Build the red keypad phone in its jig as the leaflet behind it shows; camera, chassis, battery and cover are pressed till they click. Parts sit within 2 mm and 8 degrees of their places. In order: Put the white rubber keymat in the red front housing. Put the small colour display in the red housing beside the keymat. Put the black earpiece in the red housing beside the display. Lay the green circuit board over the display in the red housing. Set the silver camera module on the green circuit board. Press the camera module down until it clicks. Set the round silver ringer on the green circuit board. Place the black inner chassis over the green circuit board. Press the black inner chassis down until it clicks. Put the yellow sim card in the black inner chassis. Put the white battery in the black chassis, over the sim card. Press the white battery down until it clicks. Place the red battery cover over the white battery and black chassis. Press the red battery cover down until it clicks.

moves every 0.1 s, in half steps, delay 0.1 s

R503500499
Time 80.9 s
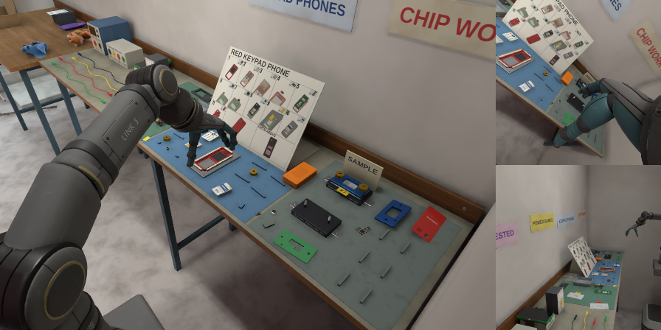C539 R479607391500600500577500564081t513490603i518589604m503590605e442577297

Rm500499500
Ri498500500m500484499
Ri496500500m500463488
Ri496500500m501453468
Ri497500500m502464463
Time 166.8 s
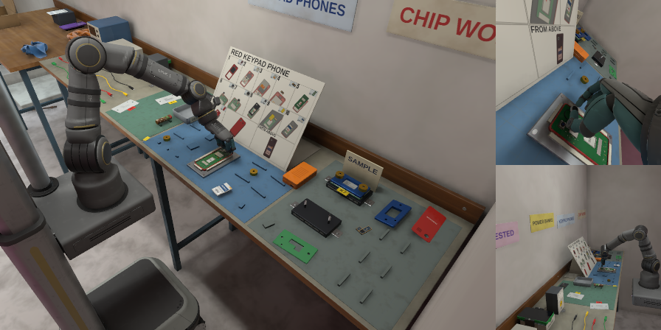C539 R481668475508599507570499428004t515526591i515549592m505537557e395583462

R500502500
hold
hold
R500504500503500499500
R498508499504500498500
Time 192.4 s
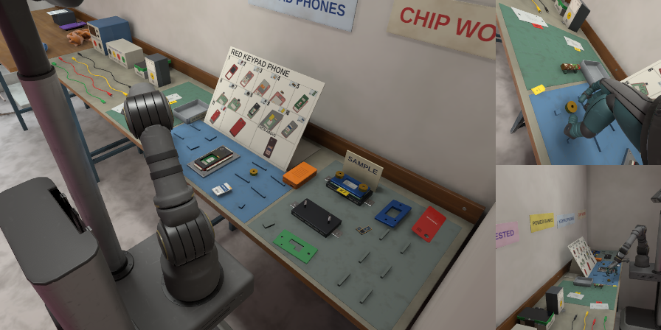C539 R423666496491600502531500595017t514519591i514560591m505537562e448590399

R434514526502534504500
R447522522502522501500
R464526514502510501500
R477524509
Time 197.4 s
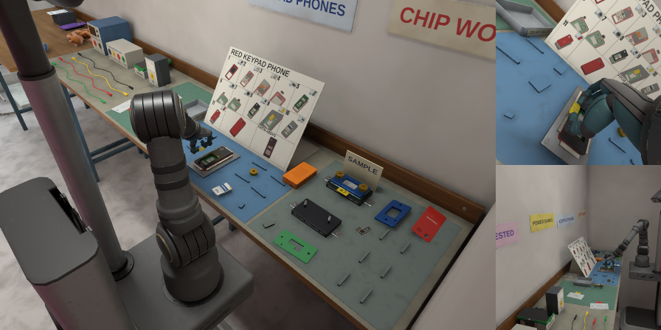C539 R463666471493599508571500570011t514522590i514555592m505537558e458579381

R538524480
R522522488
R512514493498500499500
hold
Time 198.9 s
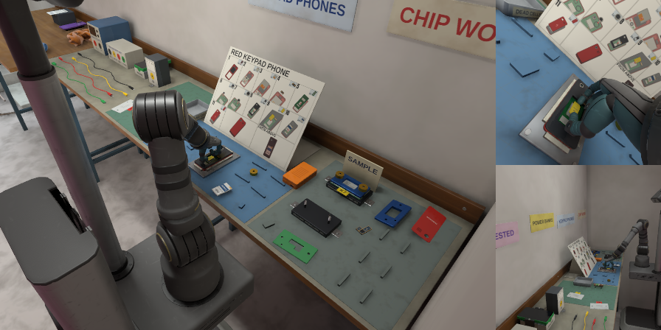C539 R469671468493600506572501569011t514522590i514555592m505537558e459579381

hold
Rt500501500
Rt500501500i500499500
Rt500499500i500501500
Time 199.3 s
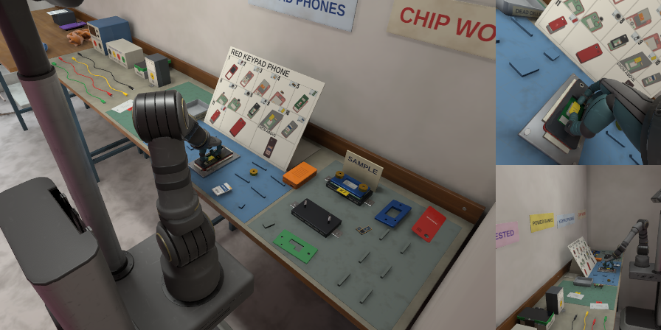C539 R469672468493600506572501569011t514522591i514555592m505537558e459579381

Rt500498500i500502500
hold
Rt500499500i500502500
hold
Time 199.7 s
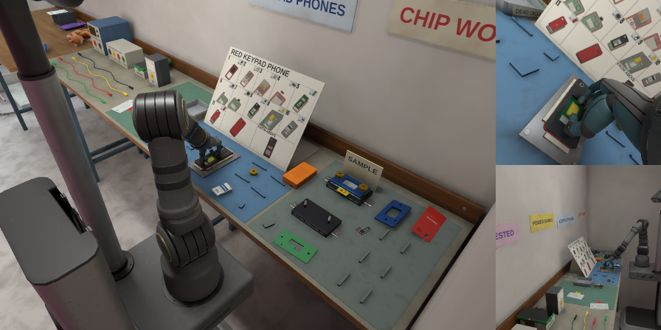C539 R469672468493600506572501569014t514520591i514557592m505537558e459579381

R503492499
R503486499
R506478494i499502500
R511476491m500500502
R514478486m500500503
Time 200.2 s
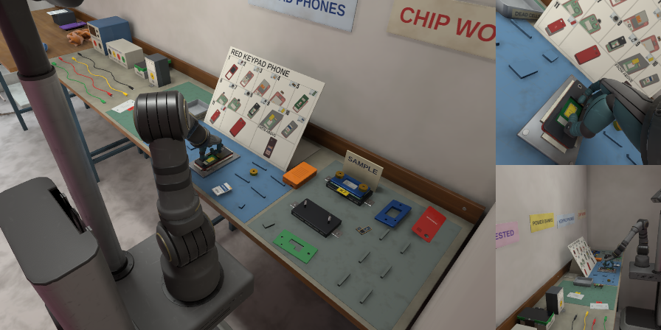C539 R469669467493600506572501569014t514520591i514558592m505537558e460579380

R516482487m500500503
Ri500499500m500500502
hold
Rm500500501
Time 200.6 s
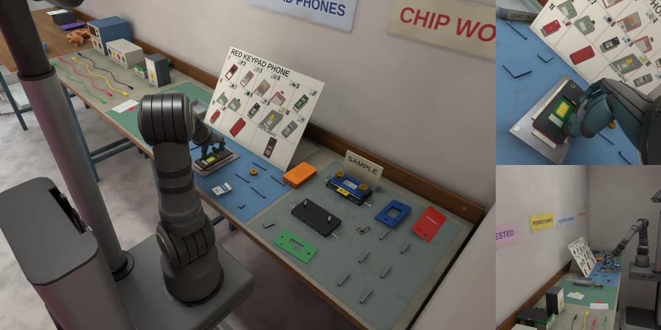C539 R471667466493600507572501569015t514520591i514559592m505537561e463578376

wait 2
R505496486500520500500t499495500i499506500
R506496473502542501500t499493500i499507500
R508494460503562502500
R510496453503574502500
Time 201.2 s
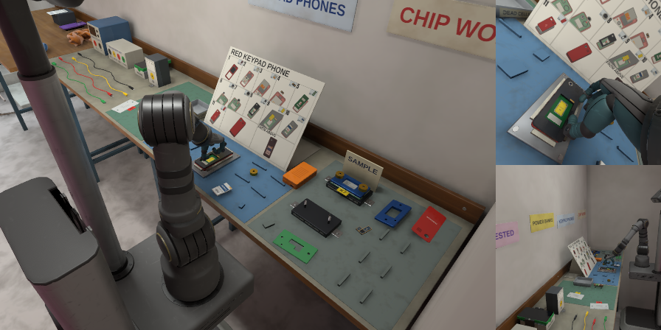C539 R472666464493600507578501563020t513517591i514562592m505536562e463578376

R511496452503578502500
R511498452504580501500
R512500450504580501500
R512500450503580499500
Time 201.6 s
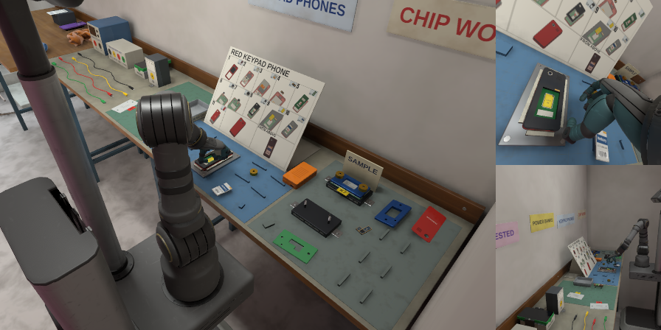C539 R473666456496599512597501524024t513514591i513565592m505536562e462578376

R511498452503580499500
R509498451503580499500
R509498451504582498500
R509500451504582498500e479506517
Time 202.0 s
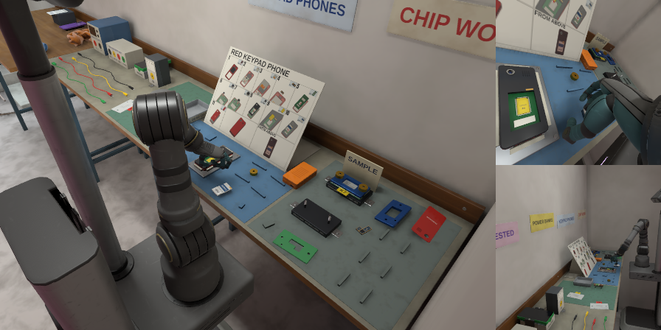C539 R474666448503599515598501479024t513514591i513565592m505536562e460579378

R511500452504580498500
R511502452504580498500
R511504452502578497500
R511506455502572497500
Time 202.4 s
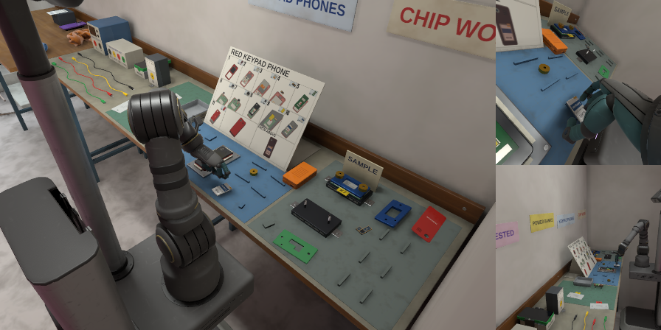C539 R476666440511598514578501437024t513514591i513565592m505536562e457580381

R510510461501552498500
R508512470
R506510480
R504506491
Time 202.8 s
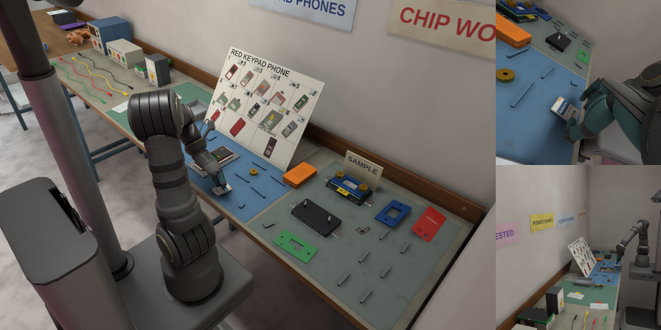C539 R477667433516598511553501415024t513514591i513565592m505536562e457580383

hold
hold
R506508502497496501500
R511516505497494501500
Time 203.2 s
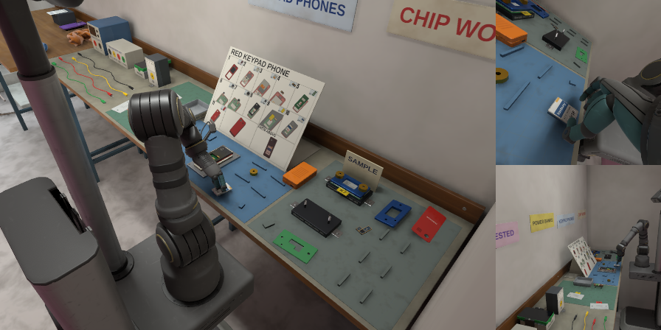C539 R477668432516598511552501415024t513514591i513565592m505536562e457580382

R514526507497492501500
R513530509
R510526507500496500500
R507520504
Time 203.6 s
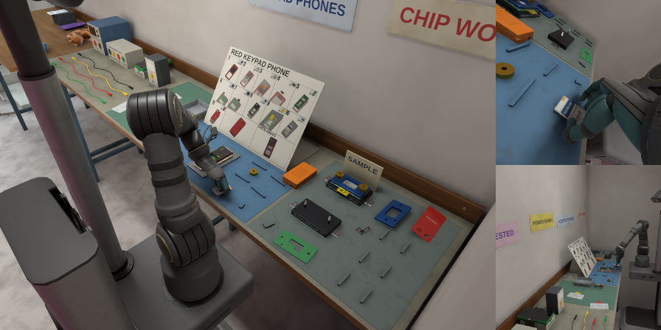C539 R479672433516598510555499416024t513514591i513565592m505536562e455581385

R504512501
hold
hold
hold
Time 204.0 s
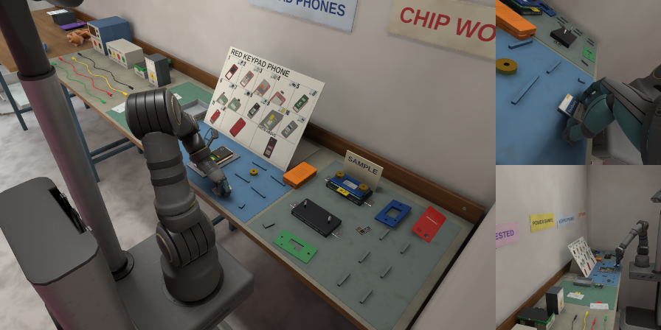C539 R480675434516598510555499417024t513514591i513565592m505536562e454582387

hold
Rt501505500i501495500
hold
Ri501495500
Rt500502500i500495500
Rt499498499i500498499
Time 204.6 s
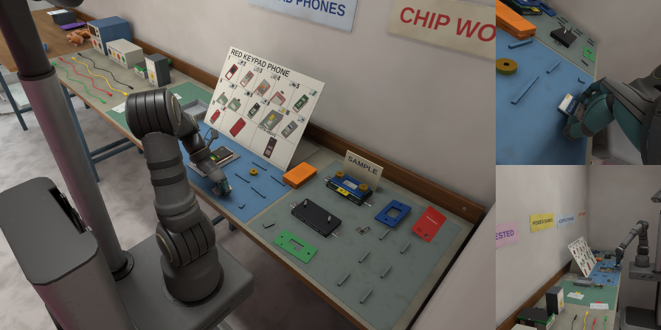C539 R480674433516598510555499417018t514517591i514560592m505536562e454582387

Rt499500499i500497498m500500498
Rt500501499m500500497
Rt500504499i500497499
Rm500500497
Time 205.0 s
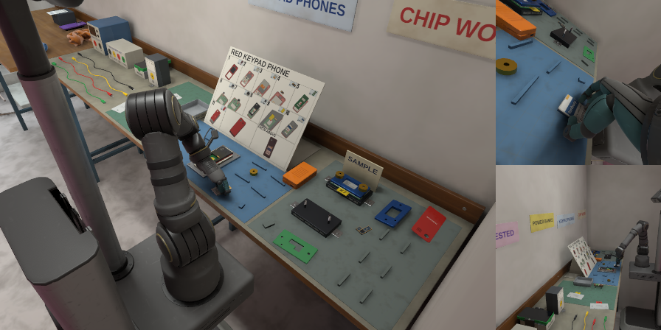C539 R480674434516598510555499417018t514517590i514559591m505537560e454582387

Rm500500497
hold
Rt500502499m500500497
R503498499
R503490499
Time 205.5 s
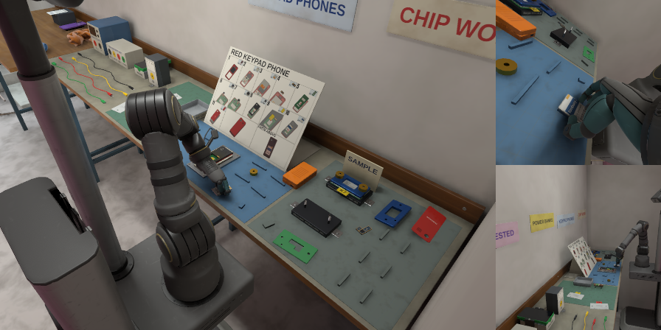C539 R480674434516598510555499417018t514518590i514560591m505537557e454582387

R501480503
R497468512502498501500
R491464528500494500500
R481472553501490498500
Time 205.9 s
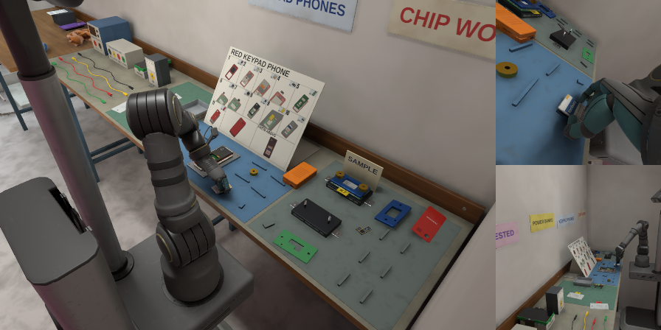C539 R480672434516598510556500417018t514518591i514560591m505537555e455581386

R472484578502486497500
R465494595502484497500
R463498601504484498500
R465500595504484498500
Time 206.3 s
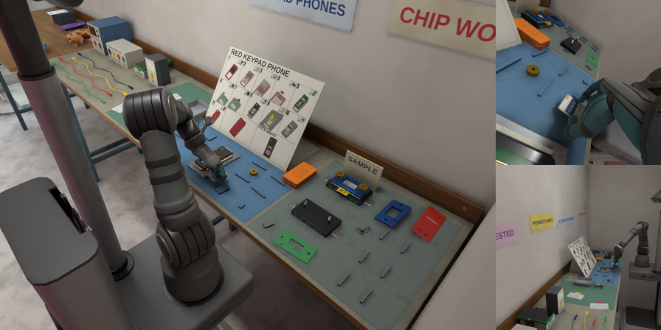C539 R476668445516598512561499421018t514518591i514560591m505537555e451584391

R467502584504486498500
R474502571503488499500
R480502559503490499500
R485502543
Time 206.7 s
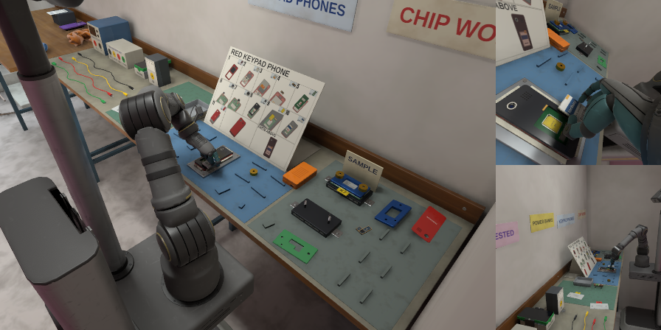C539 R470669460517598514567499426018t514518591i514560591m505537555e446591400

R490504529
R493504517
hold
hold
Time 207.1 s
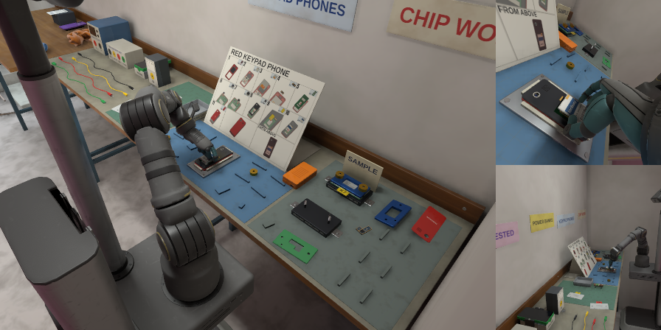C539 R468669466517597515569500428018t514518591i514560591m505537555e444594404

hold
R504502501498500511500
R504506501496500517500
R504508501496500517500
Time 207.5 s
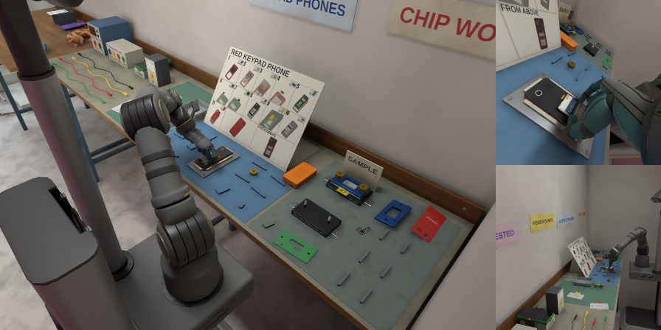C539 R467669467516598515569500428018t514518591i514560591m505537555e444594404

R503508499498500511500
hold
hold
hold
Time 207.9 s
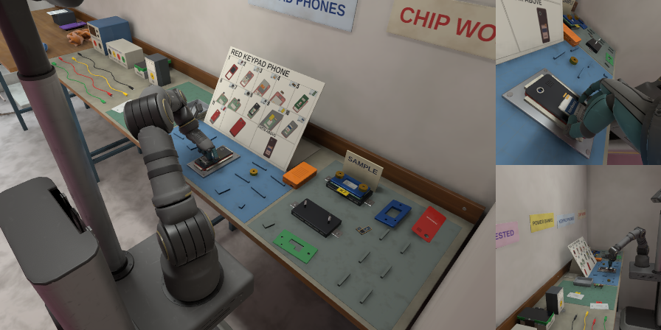C539 R467671467508599514569504428018t514518590i514560591m505537555e446594405

hold
Rt500501500i500498500
Rt500499500i500499500
Ri500501500
R503500499t500498500i500502500
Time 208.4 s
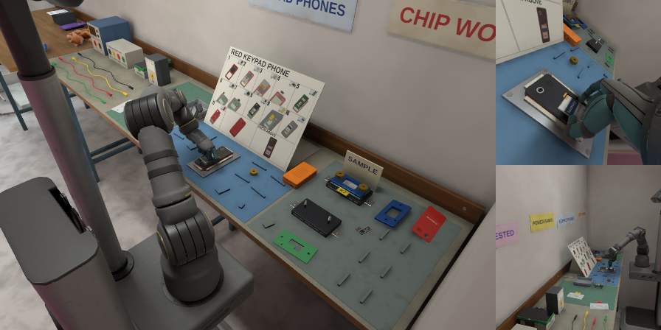C539 R468671467508599514569504428018t514517591i514560592m505537555e446594405

Ri500503500
Rm500500503
Rm500500505
hold
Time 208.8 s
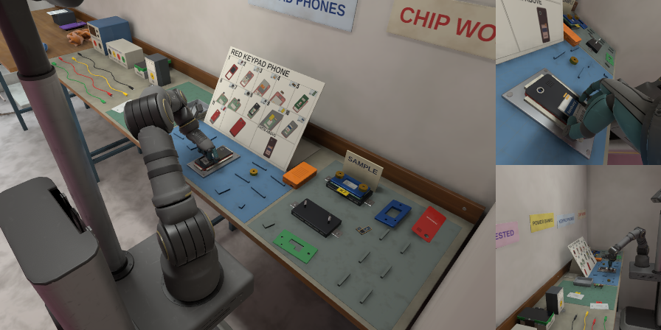C539 R468671467508599514569504428021t514516591i514562592m505536557e446594405

R501496498i500501500
R501490498
R501482498m500500501
R499474497
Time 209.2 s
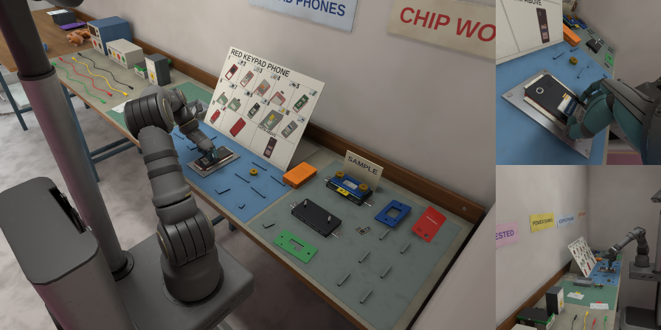C539 R468670467508599514569504428021t514516591i514563592m505537560e446594405

R498472496m500500502
R496474492
R497480493
hold
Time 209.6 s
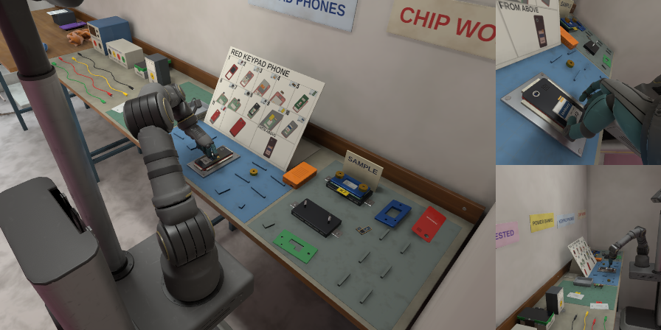C539 R467666466508599514569504428022t514516591i514563592m505537562e447593403

hold
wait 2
Rt503502501i499503501m500500501
Rt521513503i500515505m499499513
Rt538530497i501532505m498524538
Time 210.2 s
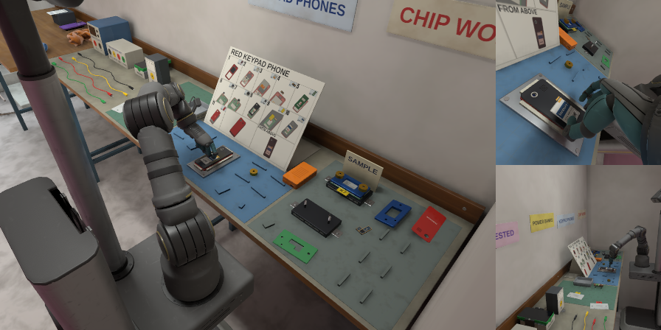C539 R467665466508599514569504428022t515516591i514564592m505537562e447592402

Rt539546484i506547493m498568537
Rt521554473i506539487m499586513
Rt497547472i507521488m500567490
Ri505508493m501530484
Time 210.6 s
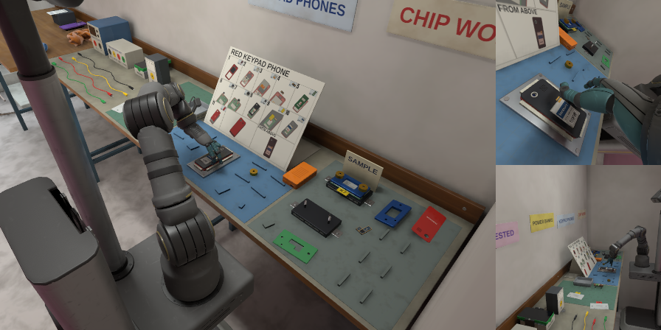C539 R467665466508599514569504428031t560558580i517610590m503594606e447592402

Rt488512492i502500501m500506495
Rt496496504i496482515m500482510
Rt496483510i492455523m499444512
Rt488471511i493433518m501420484
